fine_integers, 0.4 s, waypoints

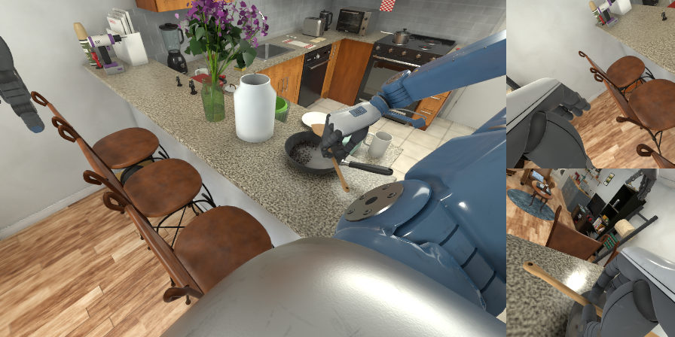R 323 -649 84, 15 19 -97, 49 84 24, 0, tips 26 55 154, 26 80 156, 9 64 89, -14 61 79, -31 59 72. L 694 -34 366, 0 0 -100, -100 0 0, 136, tips 21 15 175, 30 -149 177, 6 -149 178, -18 -150 173, -40 -147 146. Camera 114 -64 571, 51 -52 -69, -71 -70 0
32295,-64947,8386,8028,29210,3376,0,2591,5470,15414,2596,8032,15568,892,6409,8871,-1434,6114,7943,-3120,5926,7207,69448,-3426,36568,22204,-22219,-54,13630,2149,1549,17529,2990,-14854,17695,569,-14907,17790,-1773,-14984,17264,-3982,-14712,14580

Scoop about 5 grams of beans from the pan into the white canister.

30833,-64633,8980,7887,30311,3911,0,2736,6691,14798,2809,6933,14970,894,6357,8938,-1454,6151,7887,-3045,5877,7258,69440,-3411,36578,22206,-22215,-60,13630,2148,1549,17529,2989,-14854,17694,569,-14907,17790,-1773,-14983,17264,-3982,-14712,14580
